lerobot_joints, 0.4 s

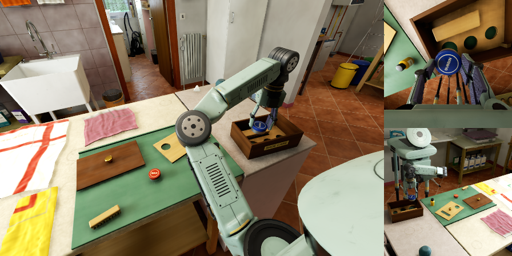R joints -10 120 71 89 61 110 -58, 578 -304 145, 3 5 -100, -50 -87 -6, 57. Torso joints 606. Base. Camera 204 181 567, 71 -34 -62, -45 -89 -3
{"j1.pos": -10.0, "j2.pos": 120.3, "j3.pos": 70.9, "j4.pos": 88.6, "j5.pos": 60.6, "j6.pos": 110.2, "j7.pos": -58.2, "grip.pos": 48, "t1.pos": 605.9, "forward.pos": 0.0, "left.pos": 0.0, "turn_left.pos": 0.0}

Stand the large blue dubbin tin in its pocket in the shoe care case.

{"j1.pos": -11.5, "j2.pos": 117.6, "j3.pos": 72.7, "j4.pos": 93.9, "j5.pos": 62.3, "j6.pos": 106.5, "j7.pos": -59.9, "grip.pos": 45, "t1.pos": 605.9, "forward.pos": 0.1, "left.pos": 0.0, "turn_left.pos": 0.0}
